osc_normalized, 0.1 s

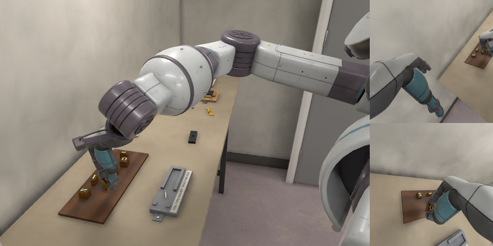R 650 334 81, 0 0 -100, 97 -23 0, 9, tips 21 35 153, 24 75 155, 9 54 80. L 542 650 266, 0 0 -100, -100 0 0, 119, tips 21 14 152, 30 -130 154, 6 -130 154. Camera 152 637 519, 56 -68 -46, -77 -63 -1

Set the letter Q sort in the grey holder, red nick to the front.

[-0.047, -0.133, 0.011, 0.002, 0.000, 0.113, 1.00, 0.000, 0.000, 0.000, 0.000, 0.000, 0.000, 0.000, 0.006, -0.006, 0.001, -0.001, 0.000, -0.004, 0.000, 0.000, -1.00, 0.000, 0.000, 0.000, 0.000, 0.000, 0.000, 0.000, 0.000, 0.000]
